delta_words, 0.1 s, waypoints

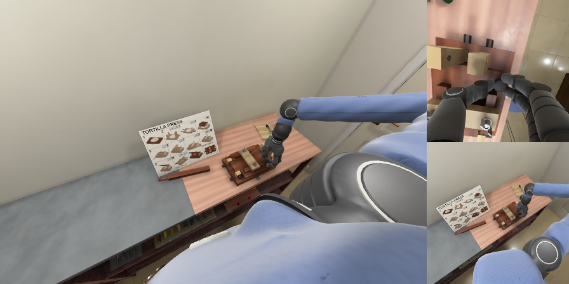R 326 728 485, 1 100 -1, 54 -1 -84, 14, tips 0 -17 176, 15 16 177, -15 22 178. Base. Head -30 49. Camera 1702, 0 75 66, 100 0 0

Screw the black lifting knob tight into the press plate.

R up 1 away 1 tipaway 0 close 12t500504498i500498499m500494498 B500501500 E502500
